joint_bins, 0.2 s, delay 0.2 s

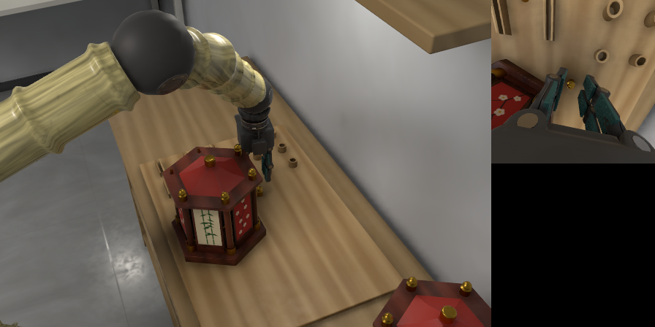R joints 114 15 31 83 -49 -48 -28, 853 -131 75, 0 0 -100, 92 -40 0, 32. Torso joints 642. Base. Camera 274 -974 974, 41 64 -65, 81 -58 -5

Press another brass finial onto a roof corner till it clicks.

124 126 126 126 127 132 128 60 128 128 128 128
